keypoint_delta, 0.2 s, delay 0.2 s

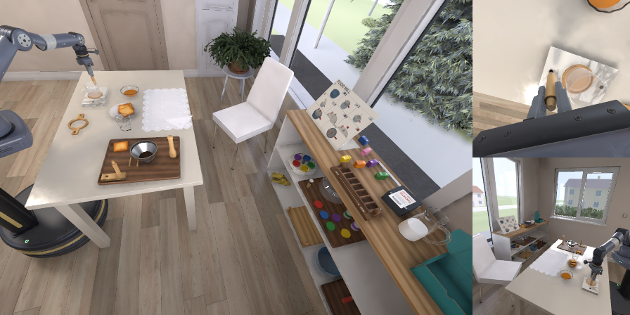R -926 804 1393, 0 100 0, 76 0 -65, 18. Base. Camera 942, 8 74 66, 99 -11 0

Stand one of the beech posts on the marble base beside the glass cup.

R498523498507500495493500507 B500500500
